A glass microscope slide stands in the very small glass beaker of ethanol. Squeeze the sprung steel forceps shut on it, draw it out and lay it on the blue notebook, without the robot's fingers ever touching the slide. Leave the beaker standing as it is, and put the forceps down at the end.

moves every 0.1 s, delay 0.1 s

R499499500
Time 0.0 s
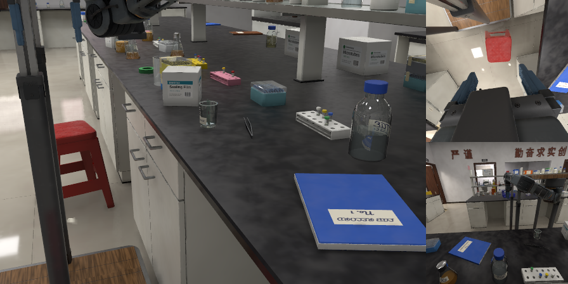C520 R422523460502600499594499533094e496480506

R499499501
R498500502501500501500
R496501505502501504500e504500504
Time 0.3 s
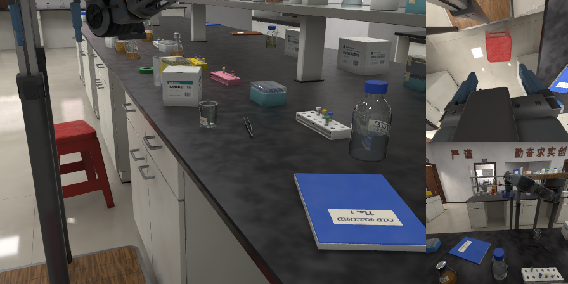C520 R422523461502600499594499533094e496480506

R495503508503501507500e507500508
R494504511505501509500e510500511
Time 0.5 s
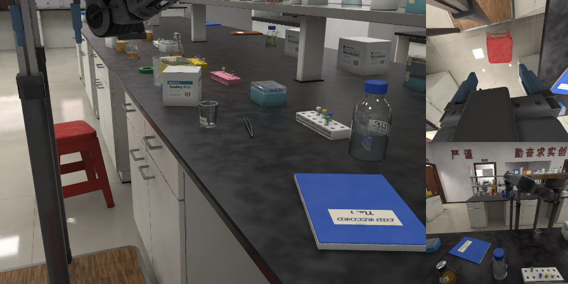C520 R421524462498600501594502533094e497480508

R493505513506500512500e512501514
R491504515507499515500e514501517
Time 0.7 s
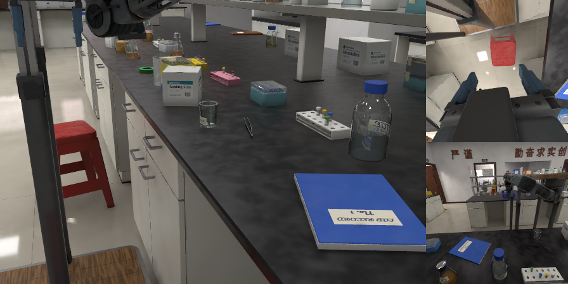C520 R420526465488599506594510533094e500480511

R489502516507499519500e517502521
R487499516507498521500e518502524
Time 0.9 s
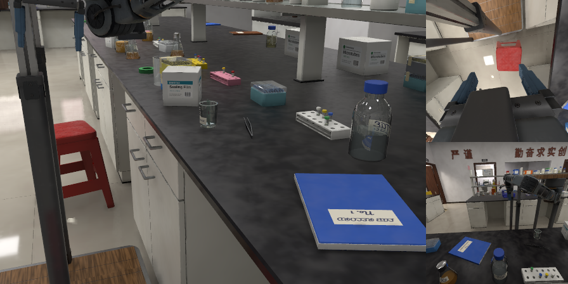C520 R418526468478597510592517534094e503481515

R486495516507495524500e519503527
R486490513506492526500e520503531
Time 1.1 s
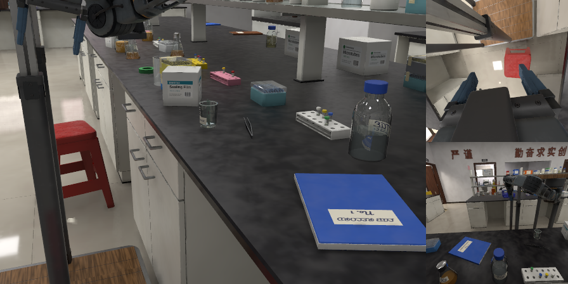C520 R415526471462592514588531537094e507481521

R488485508505489528500e521503535
R491480502504486530500e520504538
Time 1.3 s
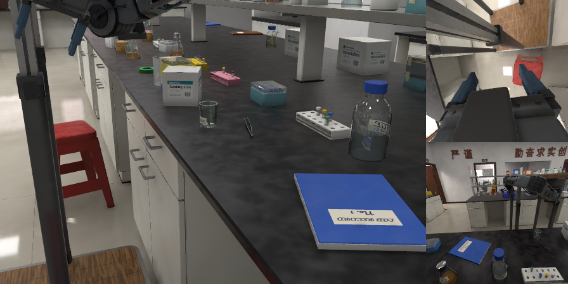C520 R413524474444581514577545544094e511481528

R496475494503481530500e519505541
R503472486502477530500e517505543
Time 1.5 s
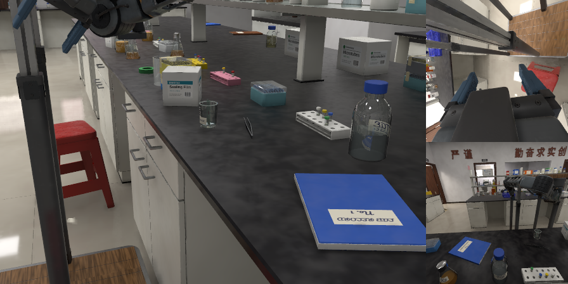C520 R411519473426566509559560554094e515482537

R514471477501473529500e516504546
R527473471501469527500e514505547
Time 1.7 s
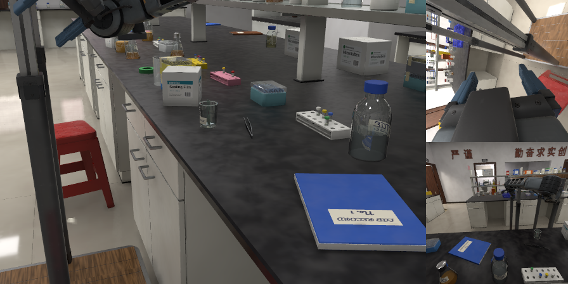C520 R413513470413549494534569564094e519483546

R540478466501465524500e511505548
R554485465502462521500e508505550
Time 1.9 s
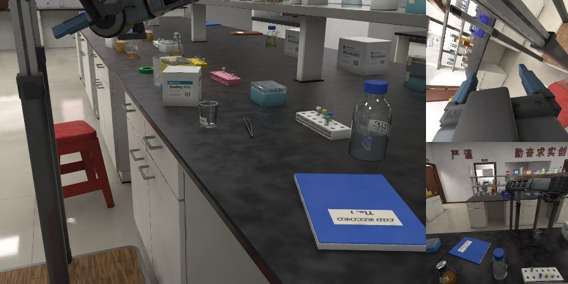C520 R420508463409531473504572569094e521483557

R568494468504460518500e506505552
R579504474506458514500e503505551
